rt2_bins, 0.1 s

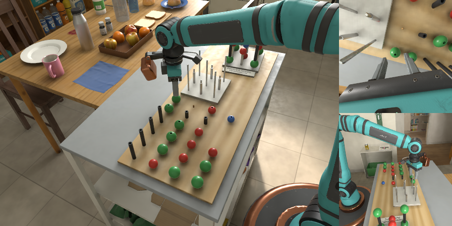R 669 -160 79, 0 0 -100, -50 87 0, 46. Camera 288 502 689, 39 -61 -69, -88 -47 -7

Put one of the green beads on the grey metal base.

0 128 128 128 128 128 128 148
